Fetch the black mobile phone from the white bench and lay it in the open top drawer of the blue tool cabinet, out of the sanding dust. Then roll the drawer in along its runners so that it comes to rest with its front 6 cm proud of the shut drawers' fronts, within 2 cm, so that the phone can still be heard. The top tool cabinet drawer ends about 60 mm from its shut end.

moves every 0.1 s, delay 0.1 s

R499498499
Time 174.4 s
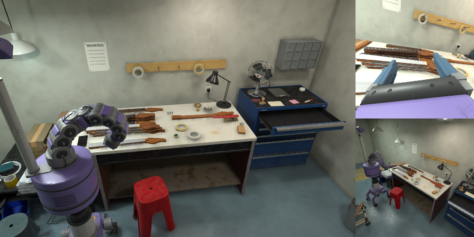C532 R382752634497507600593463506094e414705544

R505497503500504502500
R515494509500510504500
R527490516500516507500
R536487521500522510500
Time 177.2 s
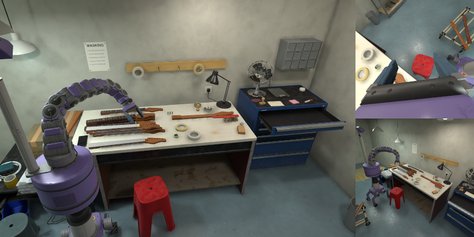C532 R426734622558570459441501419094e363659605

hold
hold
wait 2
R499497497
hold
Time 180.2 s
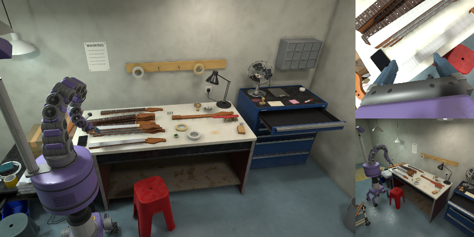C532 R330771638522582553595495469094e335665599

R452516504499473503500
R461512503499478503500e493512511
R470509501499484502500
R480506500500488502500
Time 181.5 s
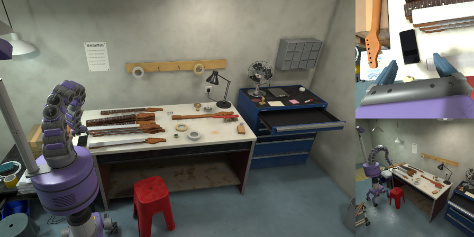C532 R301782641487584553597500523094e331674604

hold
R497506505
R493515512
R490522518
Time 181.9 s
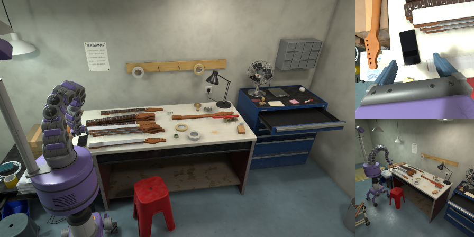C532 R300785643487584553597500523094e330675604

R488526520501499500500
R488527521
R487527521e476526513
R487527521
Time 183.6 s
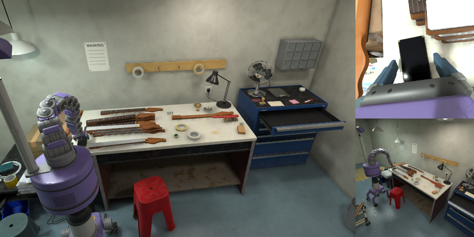C532 R290810662487583554597500524094e311700614

R501504498
R501503498
R500502499
R500501499
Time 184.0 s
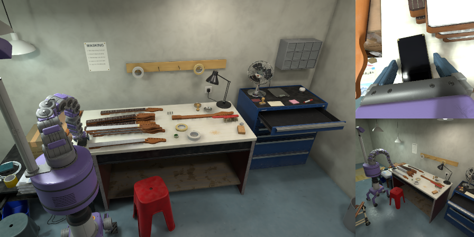C532 R290812662486583553597500524094e311702613

R501501499
R501501499
R501501499
R500501499
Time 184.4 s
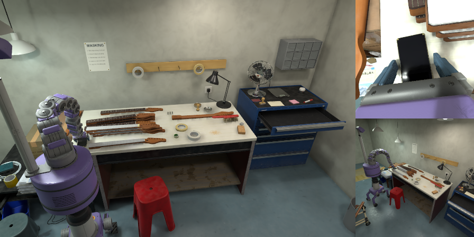C532 R290813662486583553597500524094e310703613

R500498499
hold
R501499499
R501499499
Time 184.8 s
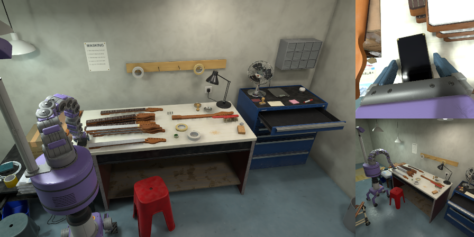C532 R290812662486583554597500524094e310703613

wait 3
R501498499
hold
hold
R500498499
hold
R501498499500500500464
hold
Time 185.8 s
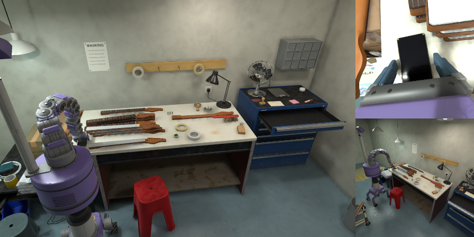C532 R290812662486583553597500524094e310703613

hold
hold
hold
hold
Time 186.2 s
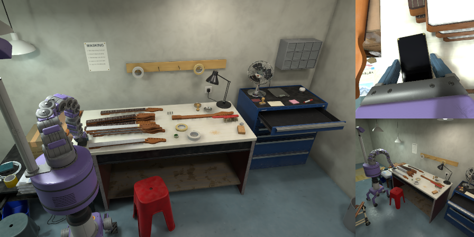C532 R290812662486583553597500524078e311703613

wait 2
R500498499
R499493498
R497487497e502491496
R494478495e504485494
R490469493e503477496
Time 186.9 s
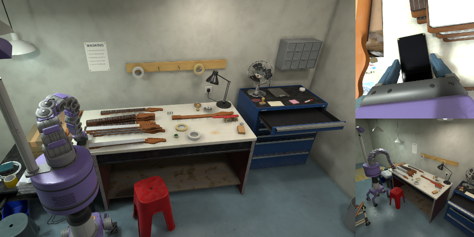C532 R289810661486584553597500524078e311701612

R489459490e502464499
R491452489e500455499
R495449486500499500500
R498448484
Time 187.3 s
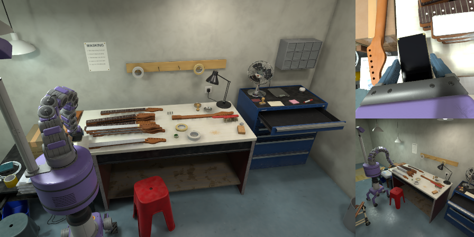C532 R284791656486583554597500525078e313686611

R503448482500498500500
R506449480e505453481
R507449481500499500500e502452478
R507450480499499500500e499452475
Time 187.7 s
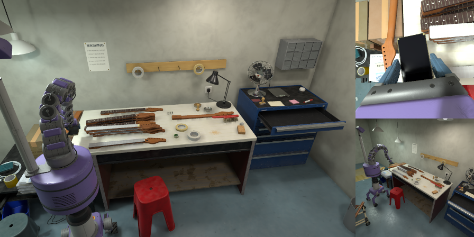C532 R285770647485583553596500527078e316665603

R507450481500499500500e498452471
R507450480500498500500e496453467
R507450481
R507450481500499500500
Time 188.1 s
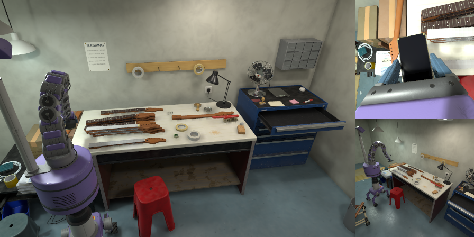C532 R288749638484583553596500529078e316644590

R505457484
R505466487500499500500
R504476492
R503483494
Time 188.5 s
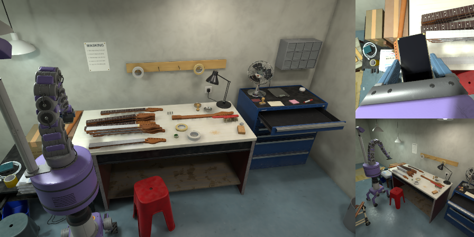C532 R290734632483583553595500530078e315628575

R502491497
hold
hold
hold
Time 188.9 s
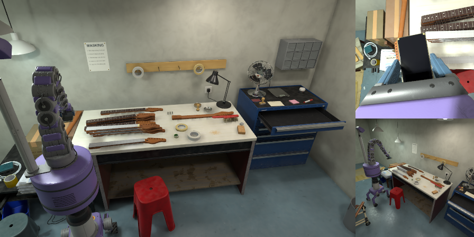C532 R290730631483583553595500530078e314625571

hold
hold
R502498499
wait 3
B500500498
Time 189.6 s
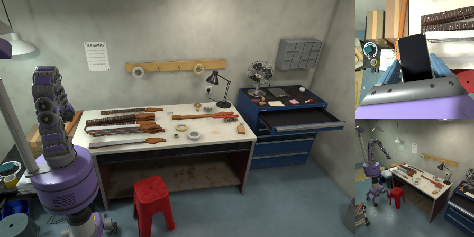C532 R291730631483583553595500530078e314625571

B500500494
B500500488
B501500481
B501501474
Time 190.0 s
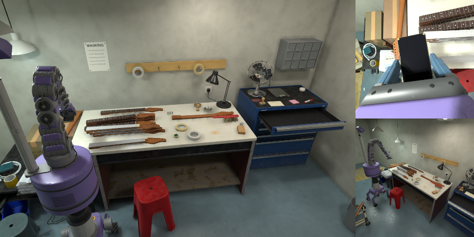C532 R294730632484583553596500528078e315625571

B501501468
B501501461
B502501455
B502501450
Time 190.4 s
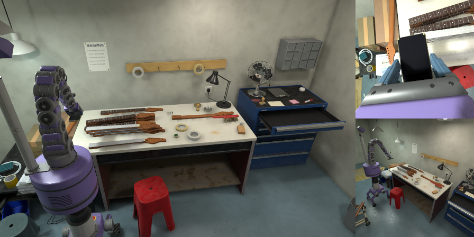C532 R307730636490583554598500518078e321625573

B502500445
B502501440
B502501435
B502501430
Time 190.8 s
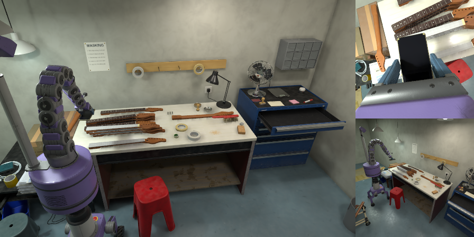C532 R329730639500583555600500500078e332625574

B502501428
B502501425
B503501421
B503502420
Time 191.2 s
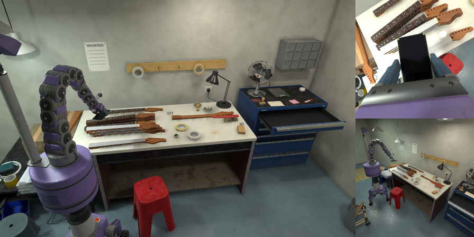C532 R358730636512583554598500478078e346625573

B503502417
B503501417
B503501415
B503501416
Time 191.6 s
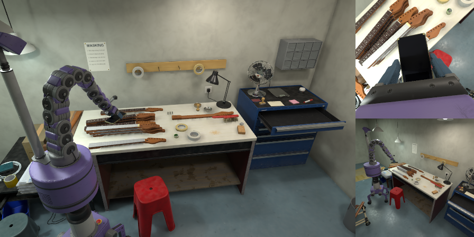C532 R389730627525583549589500454078e362625568

B503501416
B502501417
B502502418
B503502421
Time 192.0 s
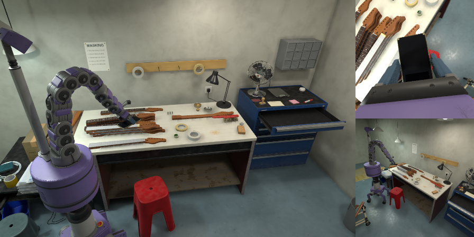C532 R417730609537583541574500433078e376625559

B503501424
B502501426
B502501430
B502501434
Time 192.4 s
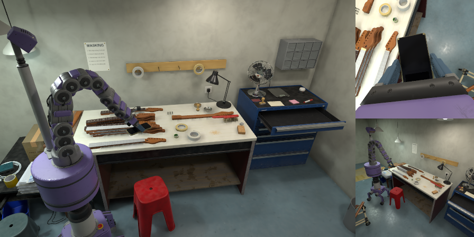C532 R437730587545583532557500418078e386625548

B502501438
B502501443
B502501448
B502501453
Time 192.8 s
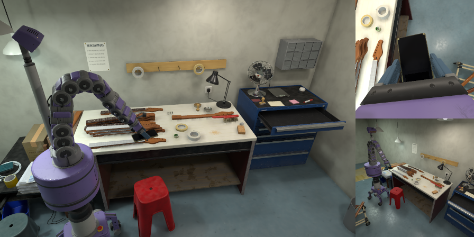C532 R450730567550583523541500409078e392625538

B501501460
B501500466
B501500472
B501500479
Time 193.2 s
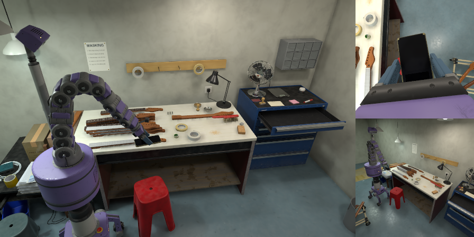C532 R456730553553583517530500405078e395625530

B500501485
B500501492
hold
hold
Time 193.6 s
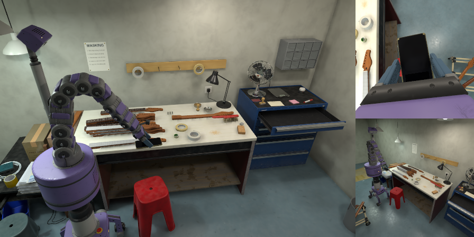C532 R457730548553583515527500404078e396625527

hold
hold
B501497496
B503488484
B506475467
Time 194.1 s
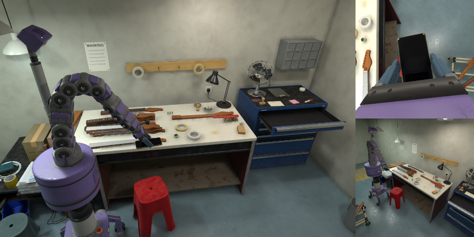C532 R457730548553583515527500404078e396625527

B509462452
B511453441
B511451438
B510455441
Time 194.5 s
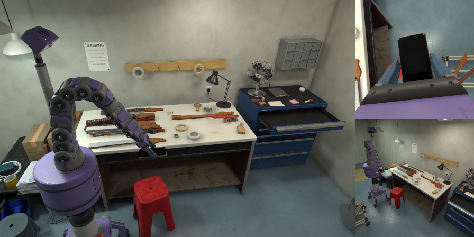C532 R468730518555583507513500401078e405625502

B509464451
B506476466
B503490485
B503499497
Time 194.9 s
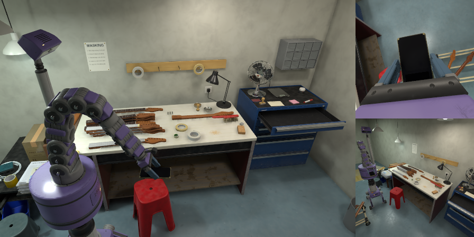C532 R475730480555583500499501400078e410625478

B506501501
B511500501
B516499501
B522498502
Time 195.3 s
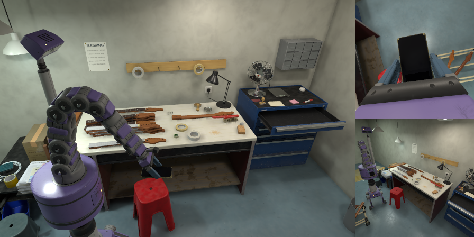C532 R476730482555583499498500400078e413625480

B527498502
B531499502
B536501501
B540501502
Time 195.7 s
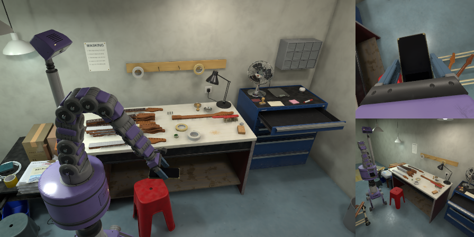C532 R489730481555583499499500400078e424625478

B544501502
B548500502
B552500502
B556500503
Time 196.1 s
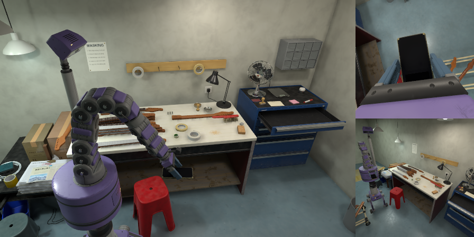C532 R505730482555583500499500400078e443625478

B560500503
B563500503
B565500503
B567500503
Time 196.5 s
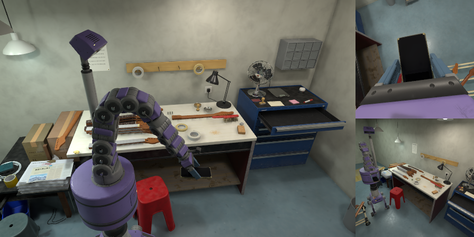C532 R530730483555583500500500400078e469625479

B568501503
B570501504
B572500504
B573500503
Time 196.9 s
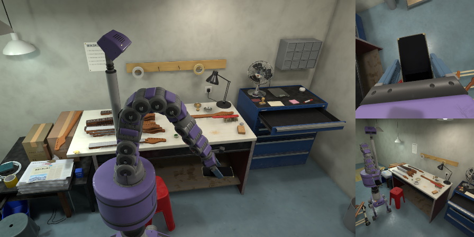C532 R563730484555583501501500400078e499625480

B574500503
B575500504
B574500504
B574500504
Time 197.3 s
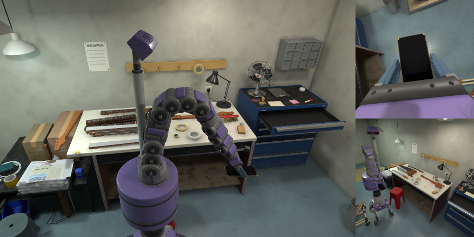C532 R592730486555583501502500400078e531625481

B573500503
B573500503
B572500503
B569500504
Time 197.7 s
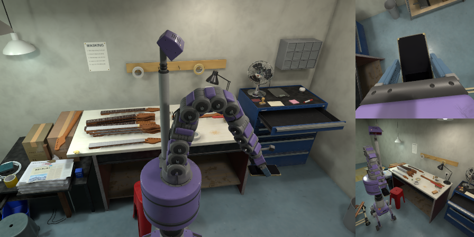C532 R628730489555583502503500400078e564625482

B567500504
B565500503
B562500503
B560500503
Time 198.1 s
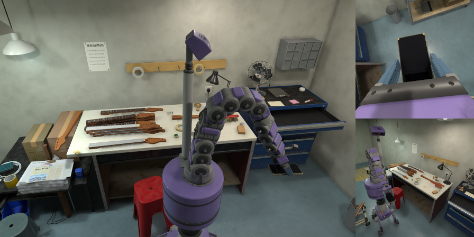C532 R654730491555583502504500400078e593625484

B557500502
B552500502
B549500502
B545500502
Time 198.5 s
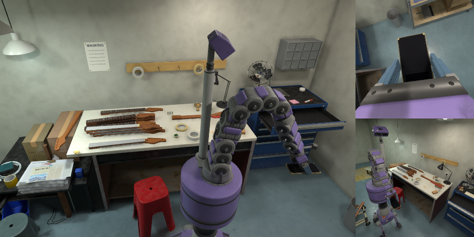C532 R682730493555583503505500400078e618625486

B541501502
B537501502
B532500502
B527500502
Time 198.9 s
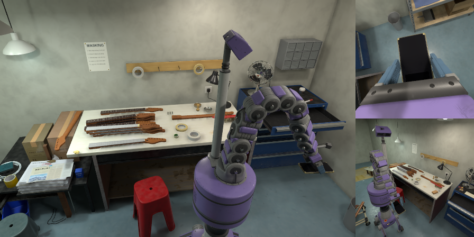C532 R701730495555583503506500400078e636625487

B522500501
B517500500
B513500500
B508500501
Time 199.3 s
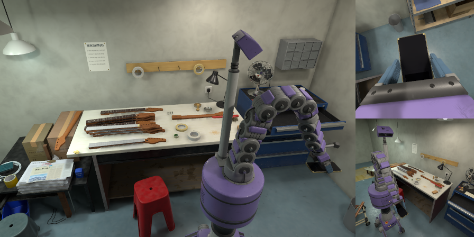C532 R711730496555583503506500400078e646625488

hold
hold
hold
B501499501
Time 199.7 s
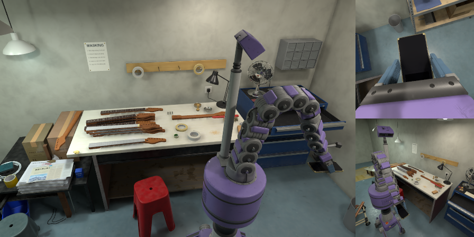C532 R713730497555583503506500400078e649625489

B504497505
B509495511
B513492516
B518489521
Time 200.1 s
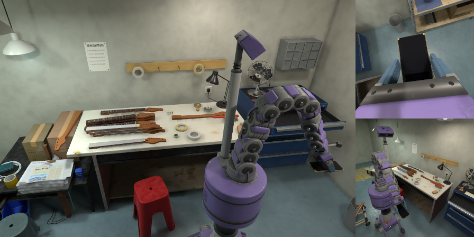C532 R714730498555583504507500400078e651625489

B522486526
B526484531
B530482535
B535480540
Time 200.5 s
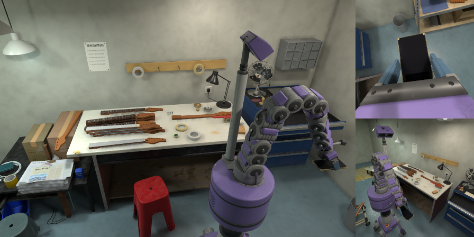C532 R723730503555583509515500401078e660625488

B538478545
B541476549
B545474552
B549473556
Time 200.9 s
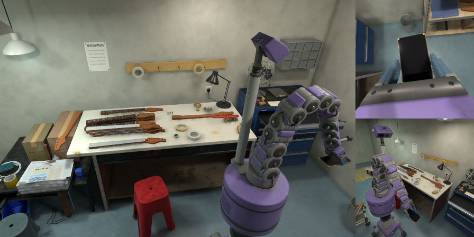C532 R735730512553583515526500404078e676625491

B552471561
B554470563
B557468566
B559467568
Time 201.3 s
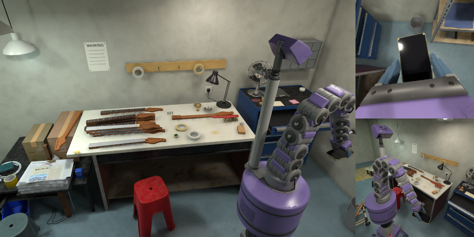C532 R753730531549583525545500411078e698625498

B560466570
B562466571
B563466572
B565465575
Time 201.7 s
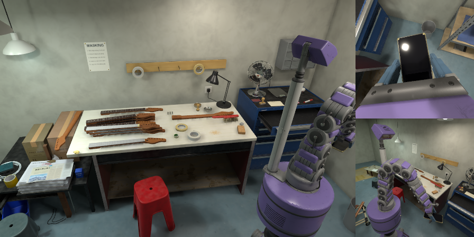C532 R767730551544583534561500421078e721625511

B564465575
B564465575
B565464575
B565464574
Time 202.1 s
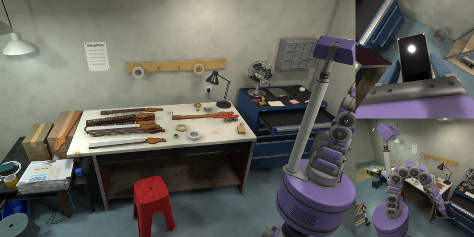C532 R778730583534583544579500439078e742625530

B565465574
B563466573
B562466572
B560467570
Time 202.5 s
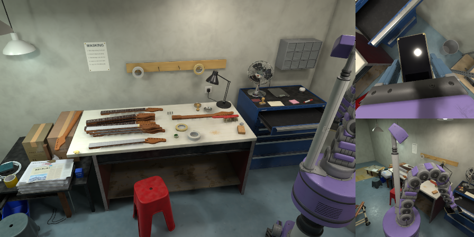C532 R782730613523583550591500458078e758625553

B558468567
B555469564
B553470562
B550472558
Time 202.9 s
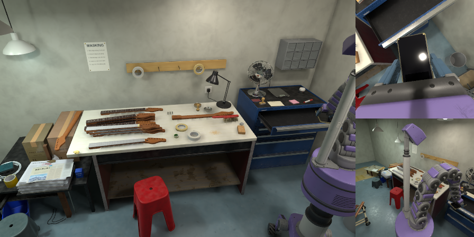C532 R779730640512583554597500478078e768625576

B547473555
B544475551
B540477547
B537478544
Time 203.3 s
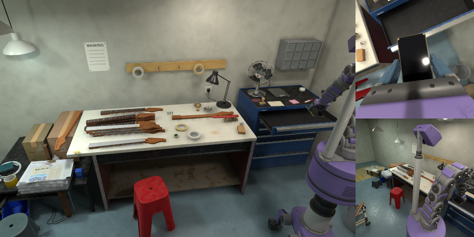C532 R772730661503583555600500495078e772625597

B533480539
B529483534
B525486529
B521488525
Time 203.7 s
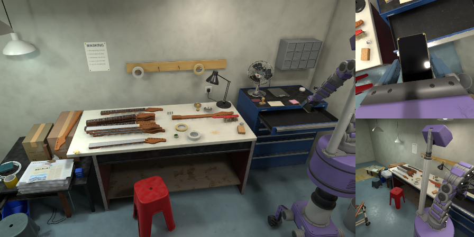C532 R766730676496583555600500507078e773625611

B516490520
B512492514
B507495509
hold
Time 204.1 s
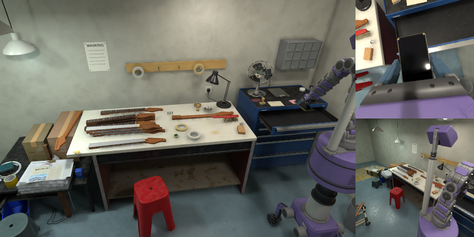C532 R761730683493583555599500513078e773625619

hold
hold
hold
hold
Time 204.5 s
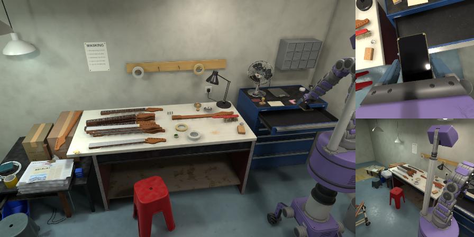C532 R761730683492583555599500514078e773625620

hold
R500505507
R499513517
R498522527
